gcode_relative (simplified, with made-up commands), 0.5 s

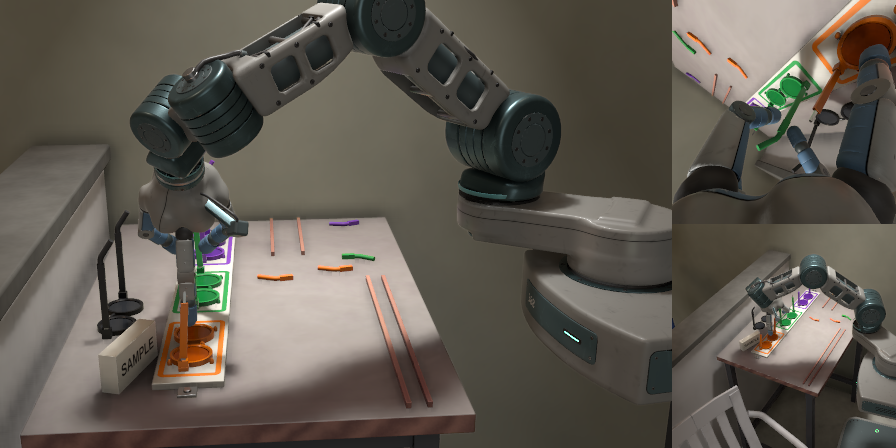R 592 -197 105, -9 -61 -79, 99 -14 0, 18, tips 0 -18 157, 116 0 145, 0 19 157, -113 0 147. Base. Camera 658 936 494, -22 -93 -31, -97 23 0

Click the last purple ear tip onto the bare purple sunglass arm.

G91 G1 X-0.1 Y1.1 Z1.1 A0.0 B0.0 C4.5 S19.1
M100 (index) 1.5 0.0 -1.8
M100 (ring) -4.6 0.0 -3.8
